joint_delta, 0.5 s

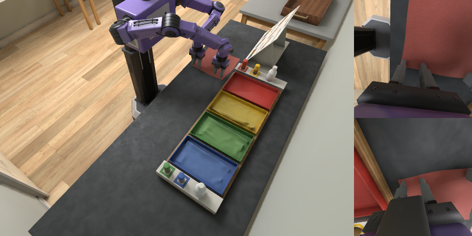R joints 112 -21 34 60 -11 -66 156, 525 85 826, -1 0 -100, -100 -2 1, 36. L joints 62 41 98 125 29 115 136, 356 84 818, 1 0 -100, 100 2 1, 36. Torso joints 709. Base. Camera 935 -860 1800, -35 43 -83, 80 60 -3

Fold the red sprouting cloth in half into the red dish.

L495502497500496495502500
